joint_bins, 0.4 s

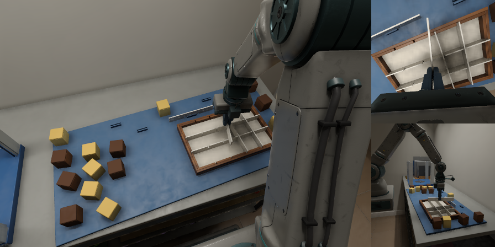R joints 15 31 -3 116 2 34 -7, 489 -138 100, 0 0 -100, -23 -97 0, 2. Torso joints 536. Base. Camera 130 134 696, 54 -18 -82, -31 -95 1

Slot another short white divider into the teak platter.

132 123 139 148 117 112 97 1 128 128 128 128
